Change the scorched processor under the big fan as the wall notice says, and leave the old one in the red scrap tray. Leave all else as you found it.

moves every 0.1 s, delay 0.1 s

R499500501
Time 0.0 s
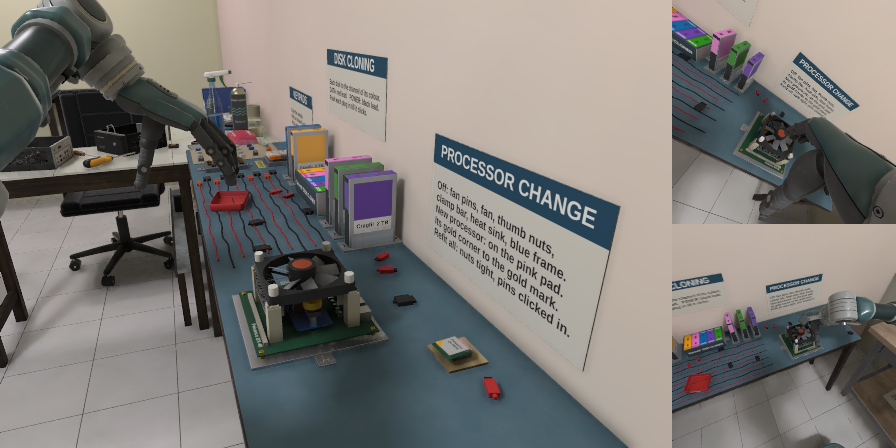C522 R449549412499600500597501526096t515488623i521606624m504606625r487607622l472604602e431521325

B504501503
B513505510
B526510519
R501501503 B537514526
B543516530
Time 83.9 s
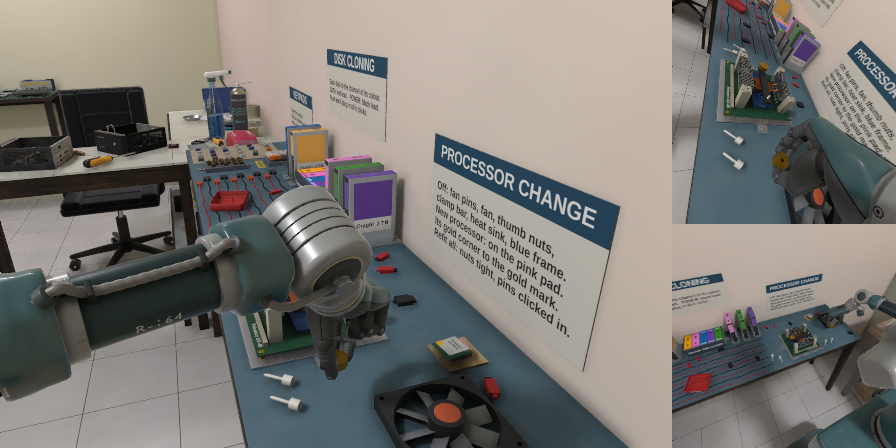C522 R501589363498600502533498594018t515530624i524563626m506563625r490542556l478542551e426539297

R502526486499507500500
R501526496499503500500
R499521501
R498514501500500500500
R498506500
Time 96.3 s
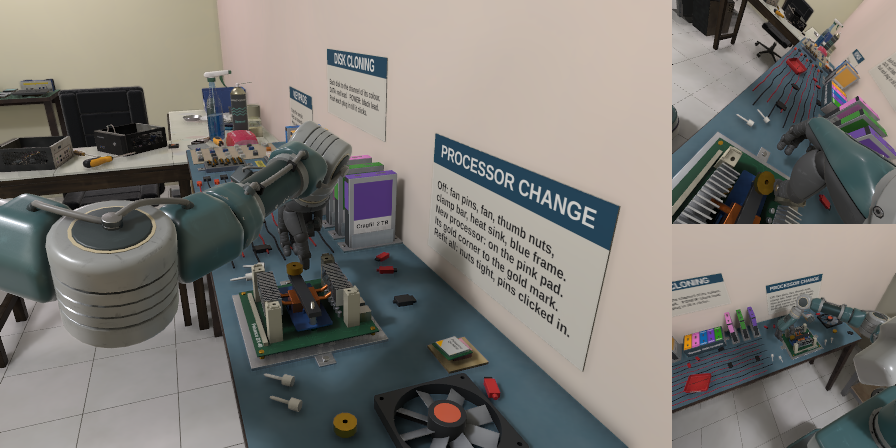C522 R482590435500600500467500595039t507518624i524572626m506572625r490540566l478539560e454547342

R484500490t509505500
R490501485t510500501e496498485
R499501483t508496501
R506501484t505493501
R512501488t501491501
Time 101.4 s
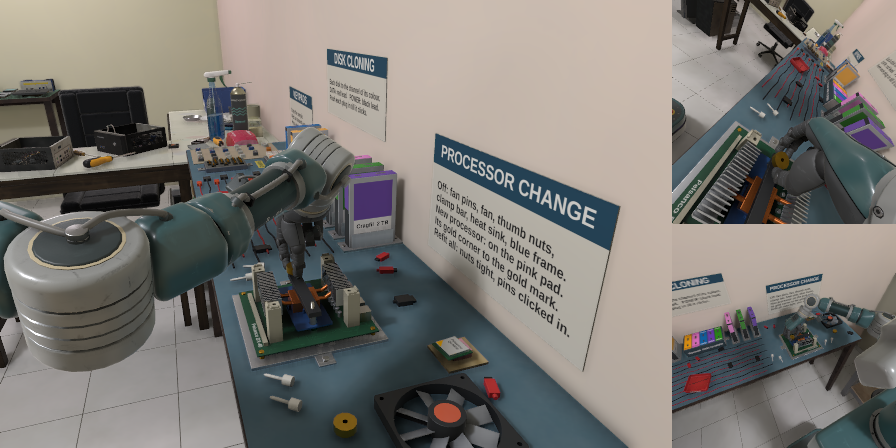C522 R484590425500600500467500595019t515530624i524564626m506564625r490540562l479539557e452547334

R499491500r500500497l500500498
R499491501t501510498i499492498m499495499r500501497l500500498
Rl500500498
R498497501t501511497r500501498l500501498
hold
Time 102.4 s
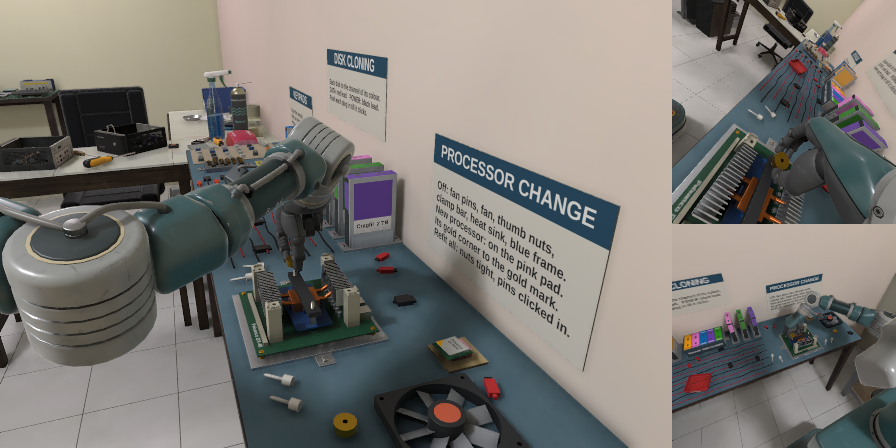C522 R484587425500600500467500595019t515529624i524564626m506564625r490542557l478541551e452545334

R499485497500501500500t502514496i499491497m500494498
R501483490500503500500t502516495i498490497
R504486477500507500500t502517495m500494497
R507492463500511500500e487494469
R510497452500514500500e481495461
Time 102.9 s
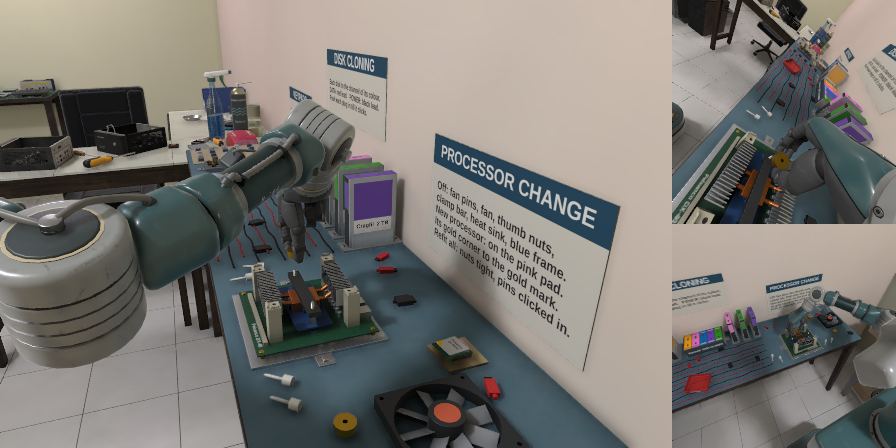C522 R485580419500600500474500597019t515530624i524564626m506563625r490543556l478542551e451543331

R512499447500516500500e478494460
R512501446500517500500e475496461
R512502446500517500500e474496464
R512509447500517500500e474495467
R511519451500517500500
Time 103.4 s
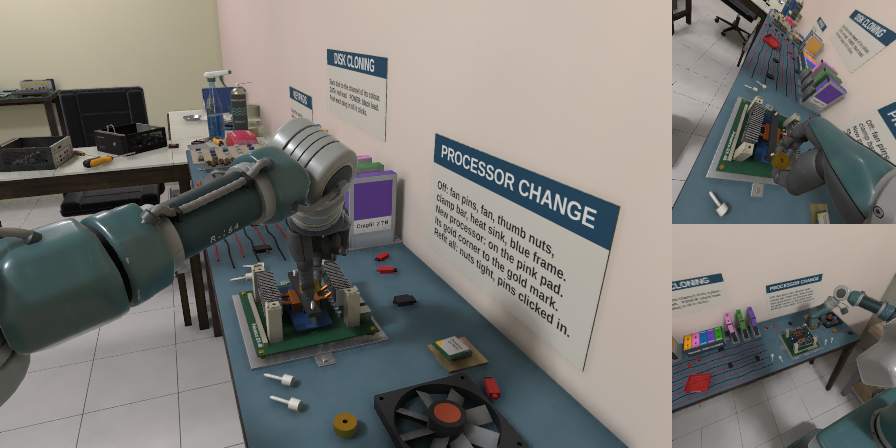C522 R492581391500600501503499600019t515530624i523564626m506563624r490543556l478542551e440540310

R510529456500516500500
R509533461500515500500t502514496i499491497m500496499
R506533470500512500500t502511497i499492497m500497499
R503530482500508500500
R500525493t502512497m500496499
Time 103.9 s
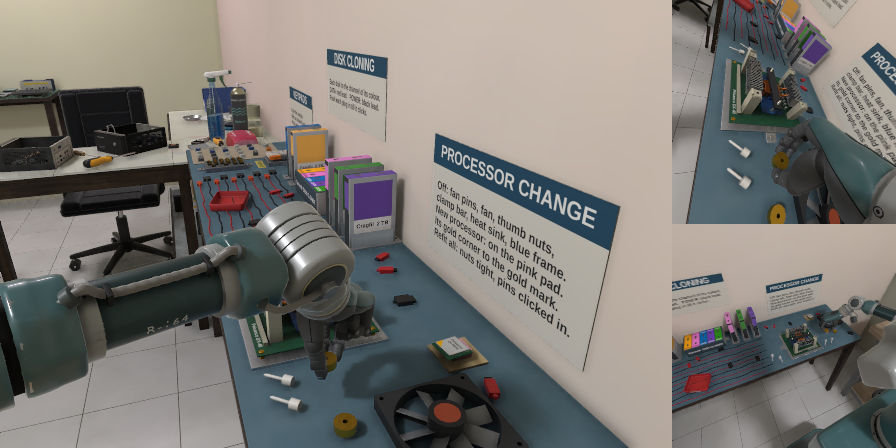C522 R497596371500600501528499596019t515529624i524564625m506563625r490543556l478542551e429540299

R499518499i499492498
R499511501
hold
hold
hold
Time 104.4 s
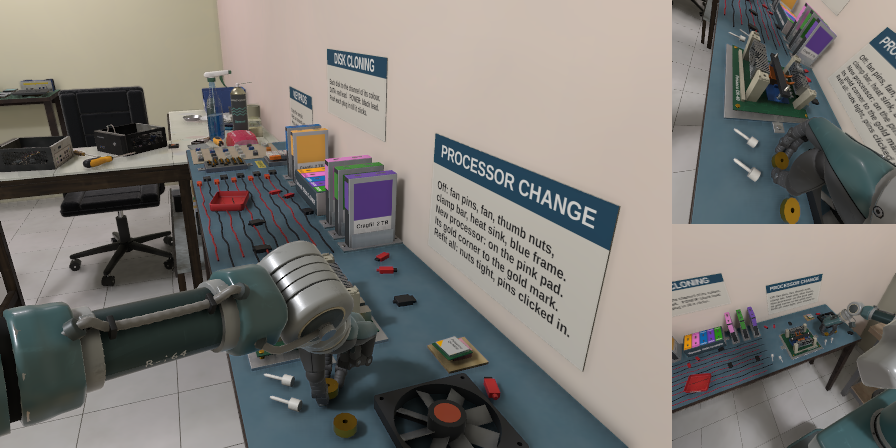C522 R498603370500600501529499596019t516529624i524564626m506564625r490543556l478542551e428542299

hold
hold
hold
R499498501
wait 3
Rt501506499i499496499m500498499
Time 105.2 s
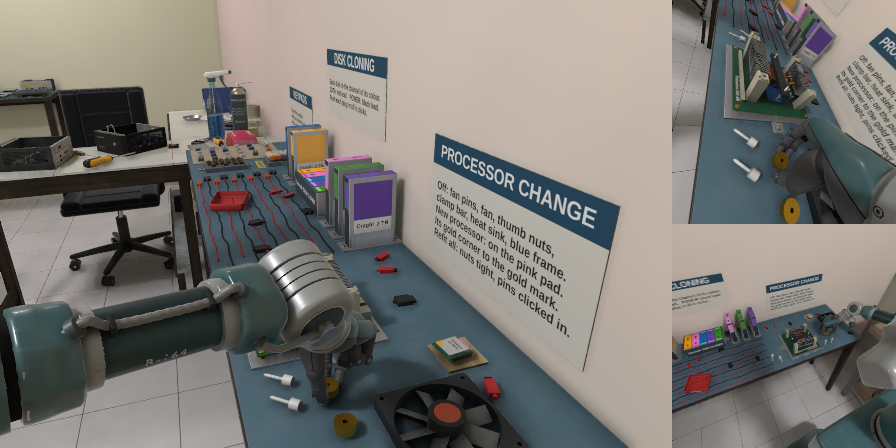C522 R498603370500600501529499596019t516529624i524564626m506564625r490543556l478542551e428542299

Rt500499500i500499500m500499500
Ri500501500m500501500
Rt500499500i500502500m500502500
Rt500499500i500503500m500503500
Rt500498500i500503500m500503500
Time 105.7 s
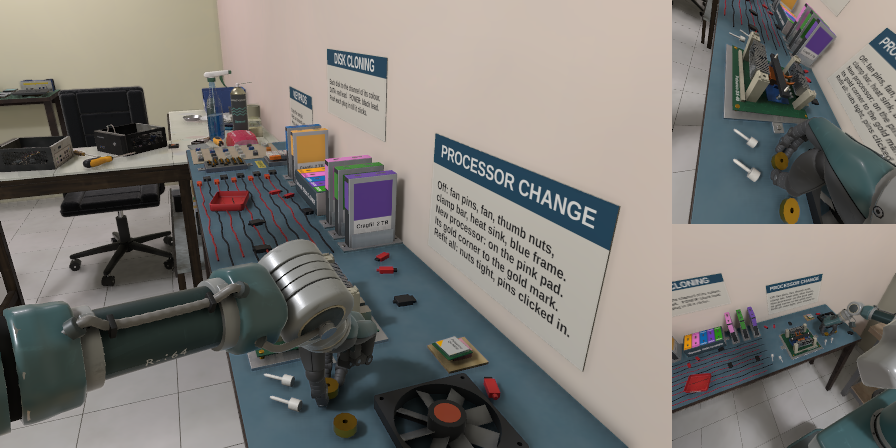C522 R498603371500600501529499596023t515527625i524566626m506565625r490543556l478542551e428542299

Rt500495500i500506500m500506500r500498504l500499503
hold
Rr500498507l501498506
Rl500499503
Rr500500504l500500503
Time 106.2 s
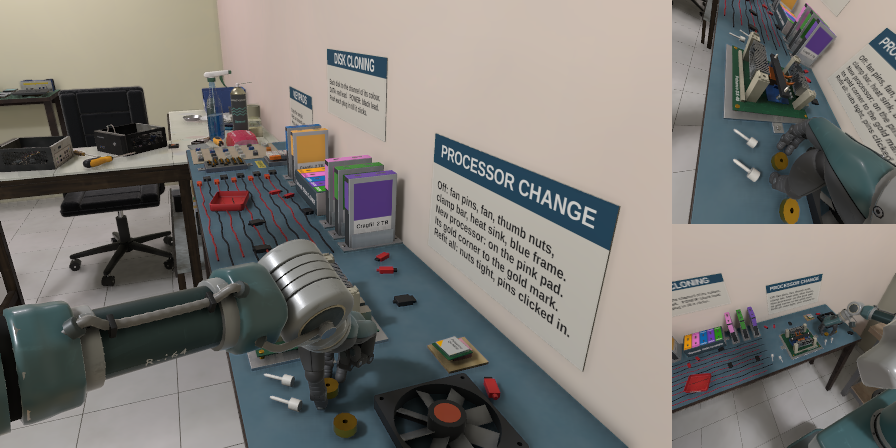C522 R498603371500600501529499596034t515522625i524572626m506571625r490541562l478540555e428542299

Rr500500502l500500502
R499497501r500500502
R499492501
R499483501500501499500r500500501l501500501
R498473502500502499500
R497466507500508500500
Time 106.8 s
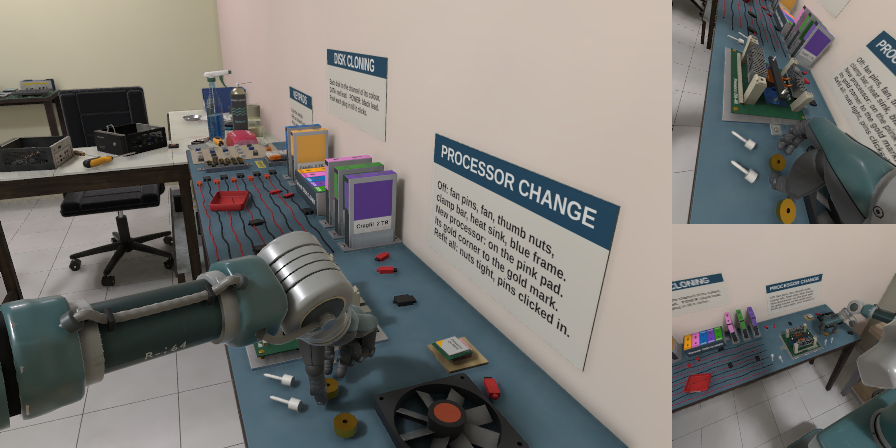C522 R498600371500600501530499595035t515522625i524572626m506572625r490541565l478540558e428541298

R495462516501516500500l500499501
R494465523501523499500
R493471528500527499500
R492480534500529499500e510495508
R491489539501530499500e516500514
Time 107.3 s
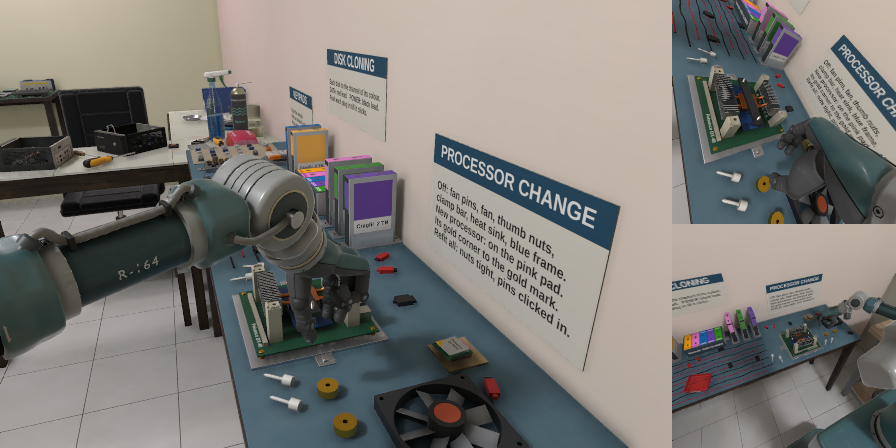C522 R496583379502600501556498583035t515522625i524572626m506572625r490541566l478539559e427537297

R491495541502529499500e520503518
R491499540502528499500
R492499536501525499500
R493500530501521499500
R495501520501515499500
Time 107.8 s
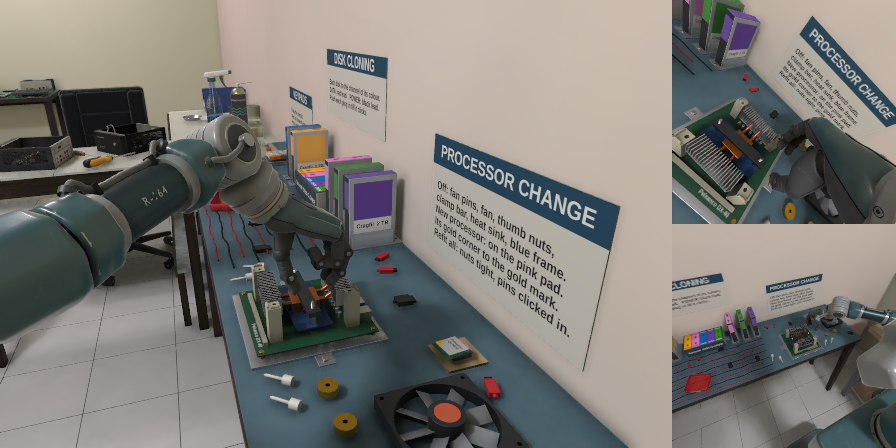C522 R492581398504600501589496546035t515522625i524572626m506572625r490541566l478539559e438539308

R496503511500508499500
R497504505500503500500
hold
hold
hold
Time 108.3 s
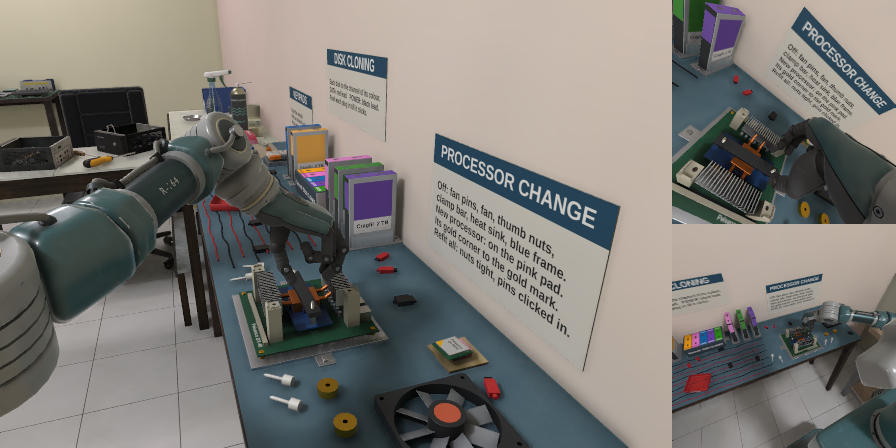C522 R491582404505600501594495533035t515522625i524572626m506572625r490541566l478539559e443541315

R499503500t500506500i499494500m500495500
R499508500
R499515500t500502500i500498500m500498500
R499520500500501500500t500505499i500496499m500497499
R499520501t500501500i500499500m500499500
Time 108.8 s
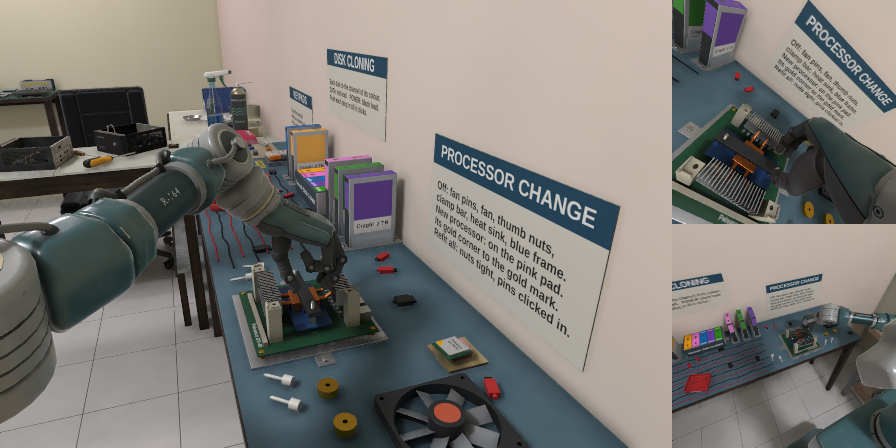C522 R491586404505600501594495533026t515527625i524567626m506568625r490541566l478539559e442543314

R499517501i500499500
R499512501
R499509500
R499505500
hold
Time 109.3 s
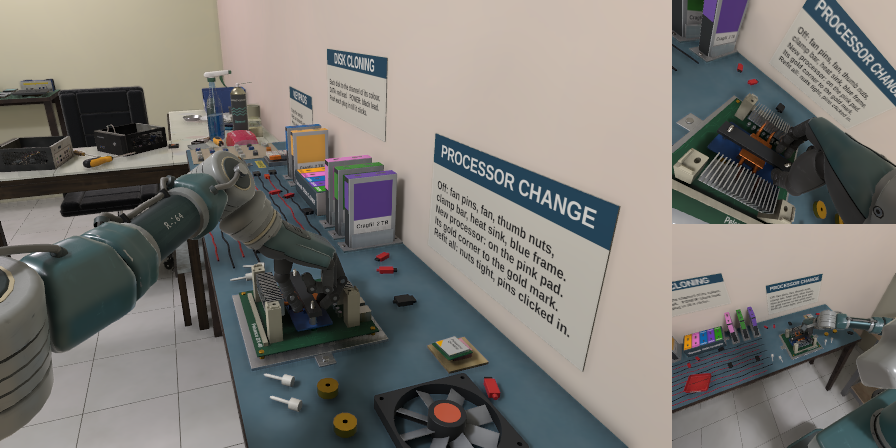C522 R491594404505600501595495532023t515528625i524566626m506566625r490541566l478539559e442546315

R498500501
hold
Rt499499500
hold
hold
Rm501500500
R498500501t500498500
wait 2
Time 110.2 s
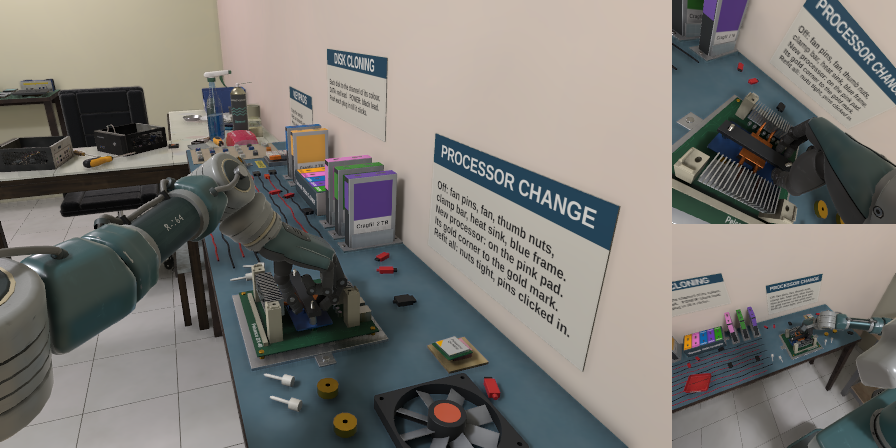C522 R491594404505600501595495532023t515528624i524566626m507566625r490541566l478539559e442546315

Rt500504500i500494500m500495500
hold
Rt500504500i500494500m500495500
Rt500501500i500498499m500499500
Rt501507498i499495498m499497498r500500499l501500499
Rt502513496i499492497m499494497r500500497l501500497
Rt502517495i498490497m499492497
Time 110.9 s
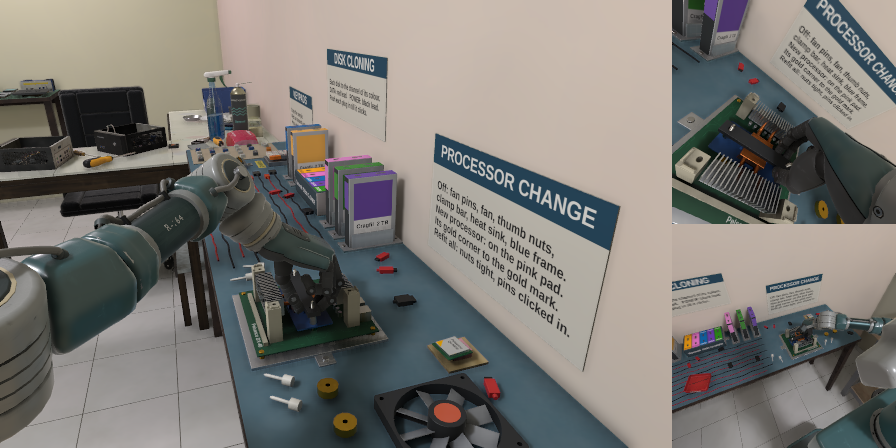C522 R490594404505600501595495532015t515532624i524562626m506562625r490541565l479539559e442546315

Rr500500497l501500497
R499497500m500492497r500500497l501501497
R499493500
R499489501i499490497r500500497l500500498
R499488501l500500498
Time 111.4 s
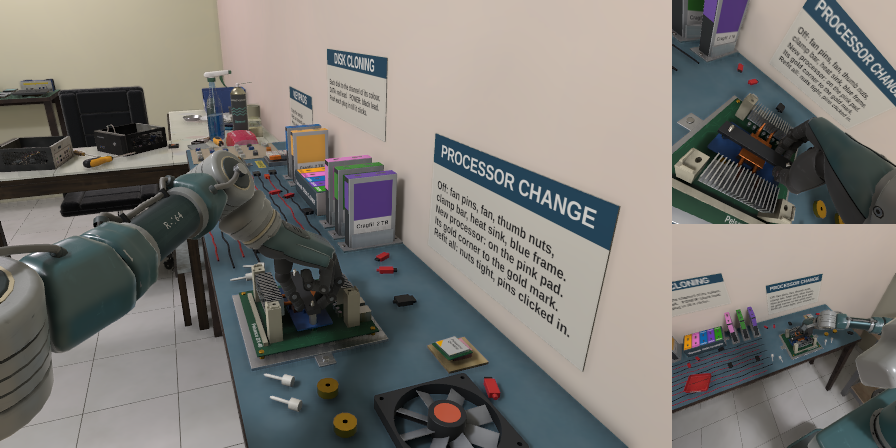C522 R491593404505600501595495532014t515532624i523561626m506561625r490540560l479540554e442546314

R498487501t501516495r500501497l500500498
R499486501e501492499
R499484499
R500481495r499501499l500501499
R503482485
